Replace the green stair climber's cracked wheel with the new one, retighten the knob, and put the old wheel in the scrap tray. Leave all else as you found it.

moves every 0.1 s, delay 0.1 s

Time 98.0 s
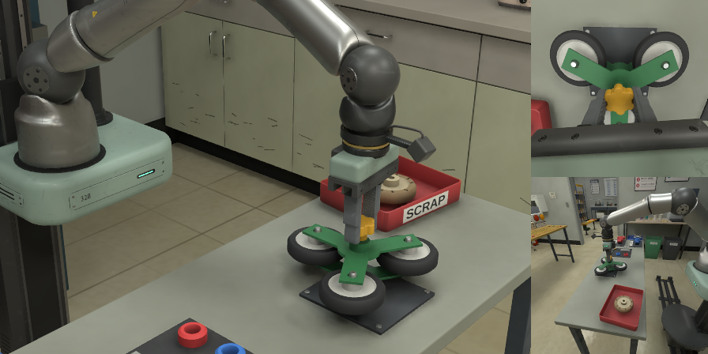C525 R535643513500600500441500419041e481560582

hold
hold
R500500500500498500500
R500500500500486500500
R500500500500472500500
R500500500500459500500
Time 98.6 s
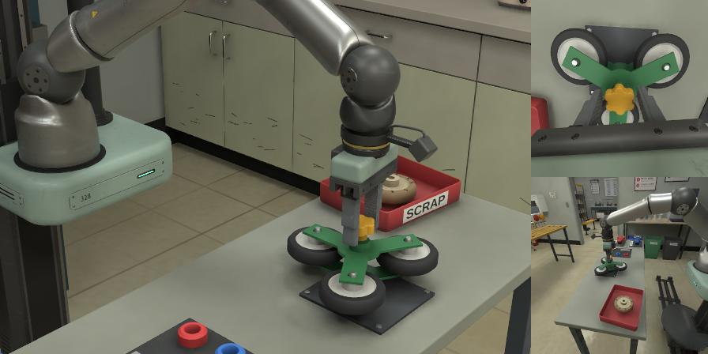C525 R535643513500600500454500411050e480560580

R500500500500451500500
R500499500500448500500
R500500500501447500500
R500500500501447500500
R500500499500447500500
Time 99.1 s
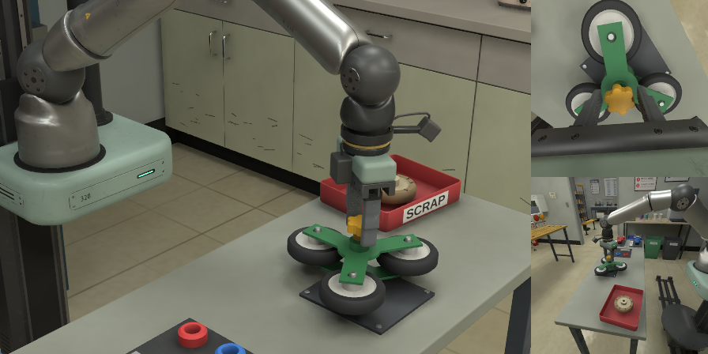C525 R535643513500600500544500410050e476557575

R500500500500447499500
R500500500500447500500
R500500500500446500500
R500500501500446500500
R499500500500447500500
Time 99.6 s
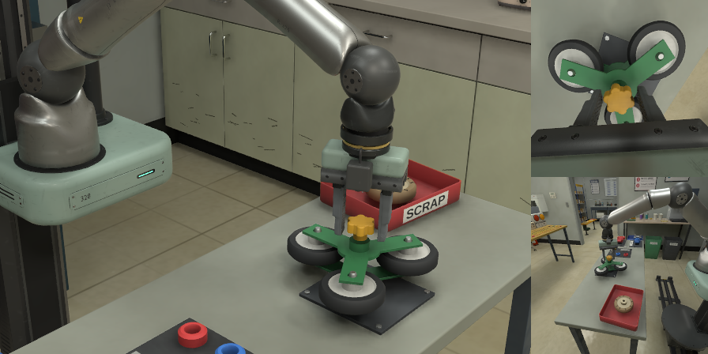C525 R535643513500600500599500490050e471555570

R500500500500447500500
R500500500501447500500
R500500500501447500500
R500500500500447500500
R500500500500447500500
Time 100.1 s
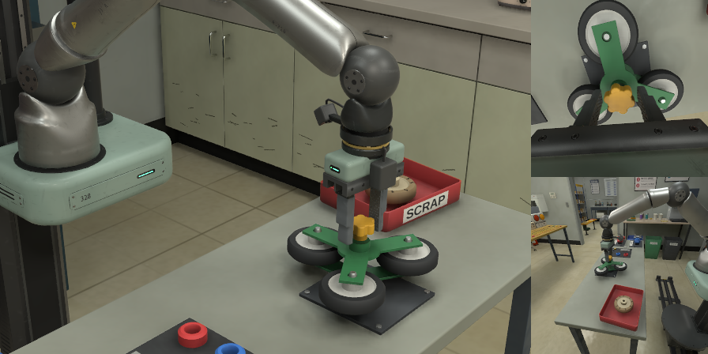C525 R535643513500600500561500579050e466554563

R500500500500447500500
R500500500500447500500
R500500500500446500500
R500500500500447500500
R500501500500447500500
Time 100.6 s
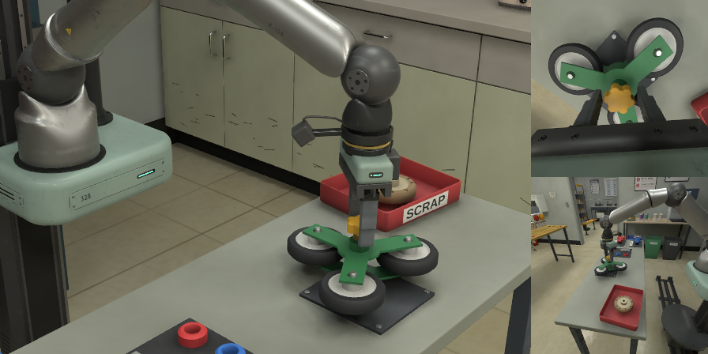C525 R535643513500600500466500594050e462555558

R500500500500447499500
R500500500500447499500
R500500500500447500500
R500500500500447500500
R500500500500447500500
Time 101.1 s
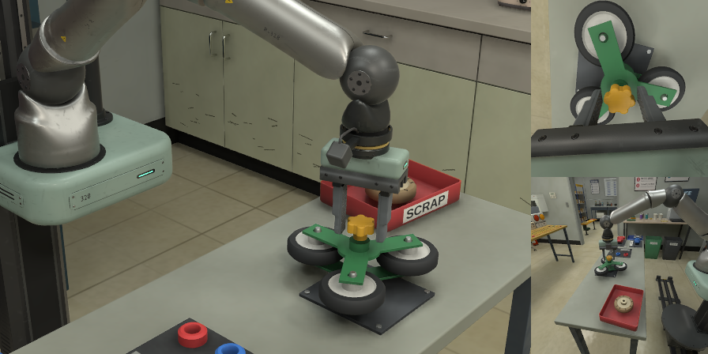C525 R535643513500600500402500521050e458556552

R500500500500447500500
R500500500500448500500
R500500500500454500500
R500500500500462500500
R500501500500473500500
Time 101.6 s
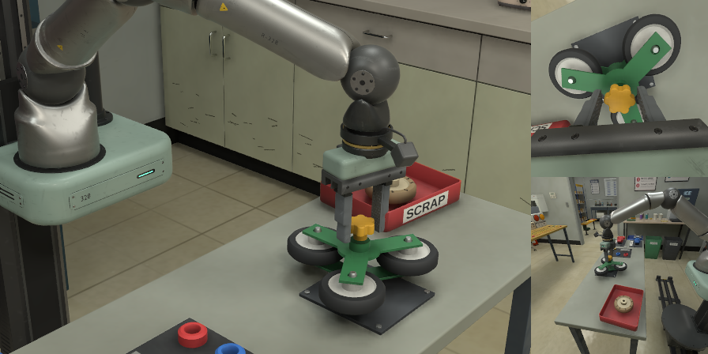C525 R535643513500600500425500434050e455559546

R500500500500484500500
R500500500500492500500
hold
hold
R500500500501501500460
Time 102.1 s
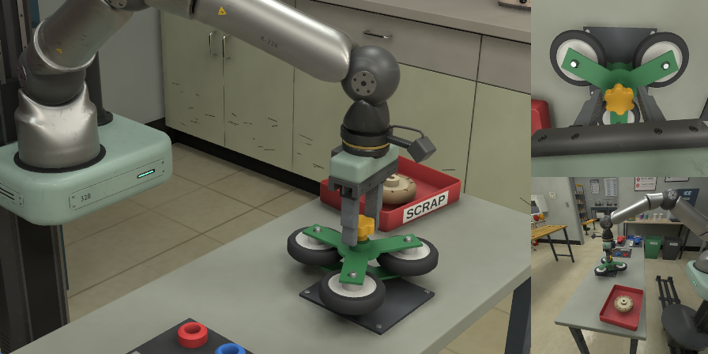C525 R535643513500600500442500419050e454559546

R500500500501501500460
R500500500500500500460
R500500500500500500490
R500500500500502500490
R500500500500515500490
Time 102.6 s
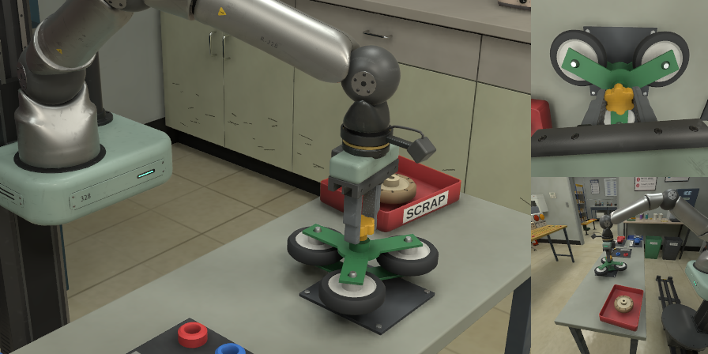C525 R535643513500600501441500419036e454560545

R500500500500531500500
R500500500500544500500
R500500500500551500500
R500500500499554500500
R500500500500555500500
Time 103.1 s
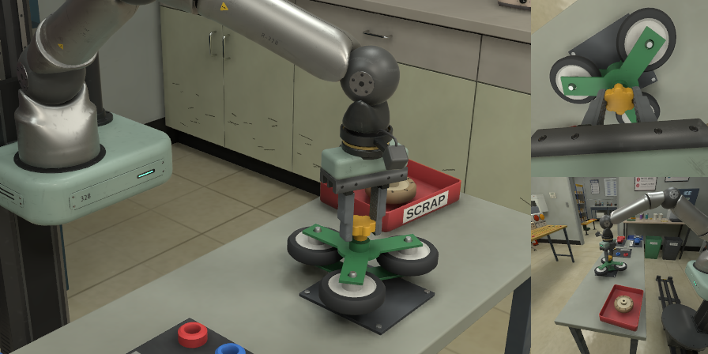C525 R535643513500600500402500478036e457557550

R500500500500555500500
R501500500500554501500
R501500500500554501500
R501500500500555501500
R501500500500555501500
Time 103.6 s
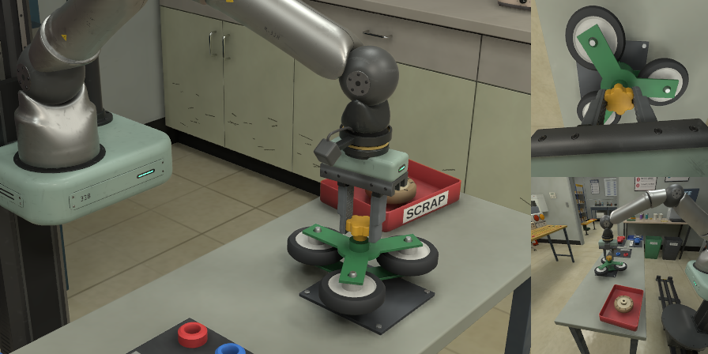C525 R535643513501600500432500573036e461555556

R501500500500554501500
R501500500500554501500
R501500500500555501500
R501500500500555500500
R501500500501554500500
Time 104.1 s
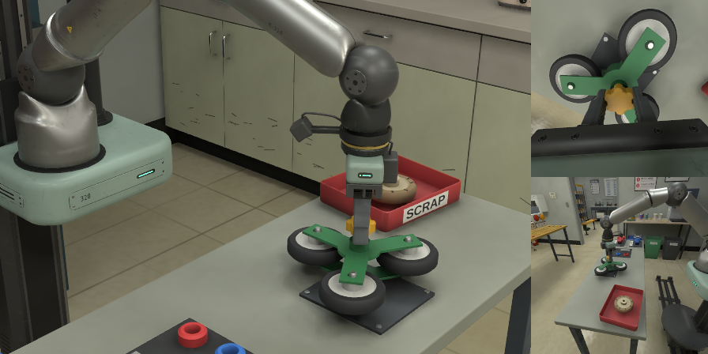C525 R535643513500600500528500596036e465554563

R501500500501554500500
R501500500501555500500
R501500500500555500500
R501500500500555500500
R501500500500555500500
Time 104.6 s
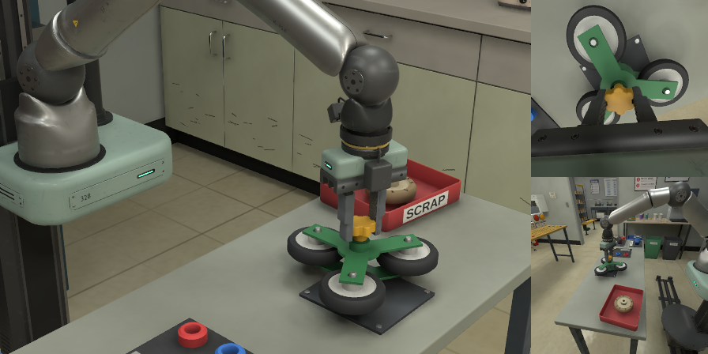C525 R535643513500600500597500525036e470554569

R501500500500555500500
R500500500500555500500
R500500500500554500500
R500500500500554500500
R500500500500555500500e511506512
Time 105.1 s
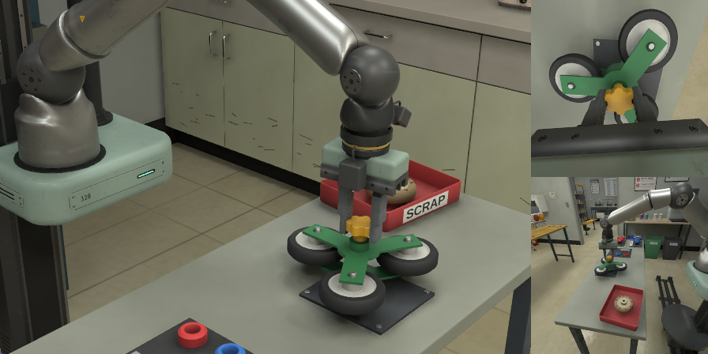C525 R535644513500600500571500429036e475556574

R500500500500555500500
R500500500500554500500
R500500500500554500500
R500500500500553500500
R500500500500543500500
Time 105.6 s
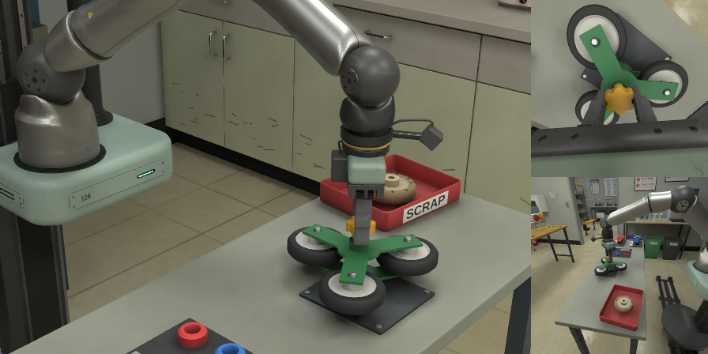C525 R535644513500600500486500401036e479559579

R500500500500530500500
R500500500500516500500
hold
hold
R500500500500500500514
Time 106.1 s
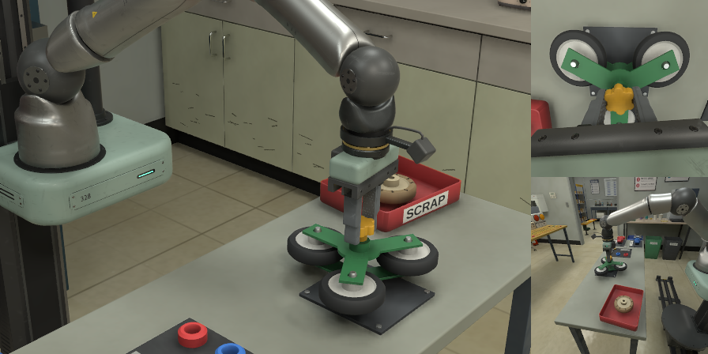C525 R535644513500600500441500419036e481560581

hold
hold
hold
R500500500500498500500
R500500500500486500500
